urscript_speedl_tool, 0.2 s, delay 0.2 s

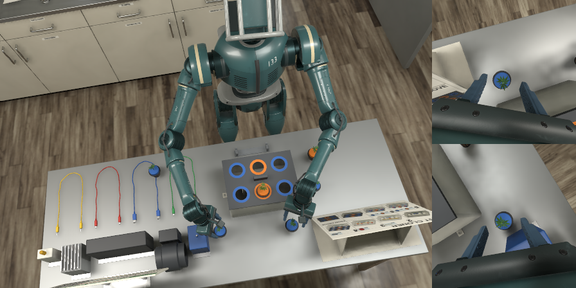R -122 1483 348, 33 94 -6, -19 0 -98, 66. L 195 1480 368, -13 94 -32, -93 0 37, 66. Base. Camera 1617, -7 90 44, 100 8 0

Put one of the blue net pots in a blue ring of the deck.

speedl(in_tool([0.000, 0.000, 0.000, 0.00, 0.00, 0.00]), a=5) # right
rq_move(102) # right
speedl(in_tool([-0.058, -0.002, 0.143, 0.00, 0.00, 0.00]), a=5) # left
rq_move(103) # left
set_base([0.000, 0.000, 0.00])
